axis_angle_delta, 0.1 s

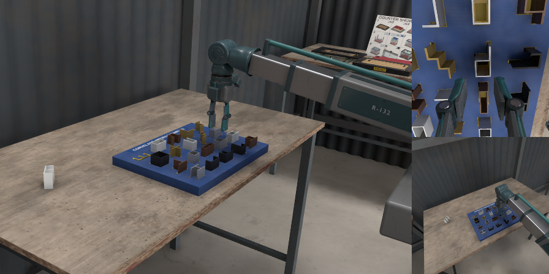R 708 14 957, 0 -1 -100, -100 1 0, 33. Base. Camera -8 1275 1465, 48 -80 -36, -84 -54 6

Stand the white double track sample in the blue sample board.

position: 3.3 6.5 1.6; rotation: 0.00 -0.01 1.00 4.9; gripper: 3.6
